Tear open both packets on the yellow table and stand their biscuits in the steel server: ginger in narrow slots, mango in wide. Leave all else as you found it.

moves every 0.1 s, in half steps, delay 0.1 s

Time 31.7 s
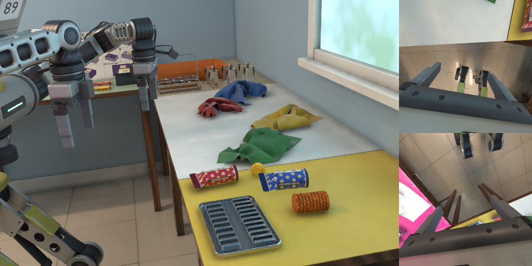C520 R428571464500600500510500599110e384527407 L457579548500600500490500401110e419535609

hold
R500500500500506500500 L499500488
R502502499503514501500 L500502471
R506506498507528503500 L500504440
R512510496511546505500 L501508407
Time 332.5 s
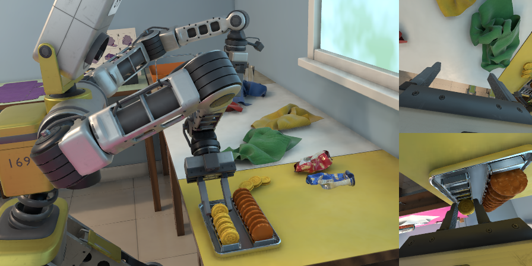C520 R502615448513570430598500518047e502536428 L520580570486599497520500402110e458541587

hold
hold
hold
R500488500
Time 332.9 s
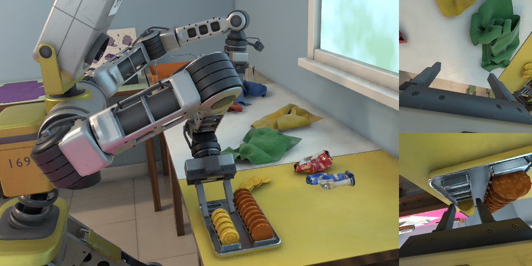C520 R502616447513570430598500518047e502536427 L520580570486599497520500402110e458541587

R499474503
R501446504503500501500
R504426502507502500500
R513432498523510499500
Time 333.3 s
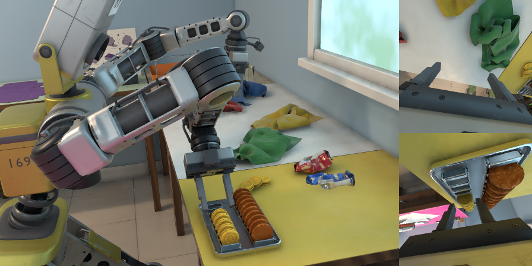C520 R502610448513571431598500518047e501533425 L520580570486599497520500402110e458541587

R524452493538516496540
R533470492550522495540
R539478493557524495540
R541482493560526495523e467514382
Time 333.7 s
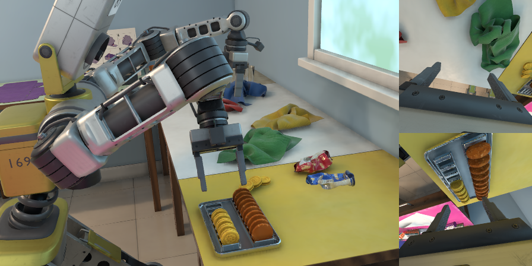C520 R506599447508586450600495507087e497527407 L520580570486599497520500402110e458541587

R541482493561526494500e461524391
R543480495561526494500
R544478494559524494500
R544476494559524494500
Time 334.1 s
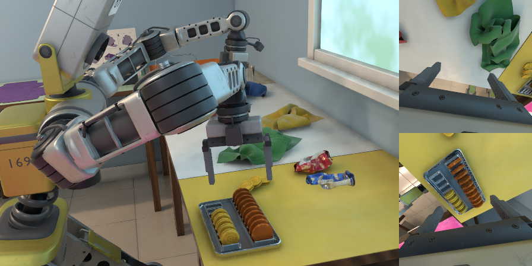C520 R515595446506599491599493485110e489532383 L520580570486599497520500402110e458541587

R540476494554524494500
R530482494541518496500
R519488496525510497500
R510494500513504498500
